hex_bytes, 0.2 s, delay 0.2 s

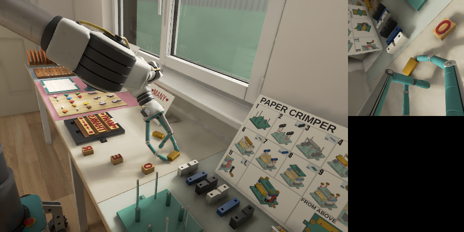R 46 469 660, 55 73 -40, -59 68 43, 76, tips 0 53 154, 35 20 199, -34 20 200. Base. Camera 495, 4 44 90, 100 -9 0

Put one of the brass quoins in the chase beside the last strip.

8008008008008008009F58008008008008008008127EC7FB800800800
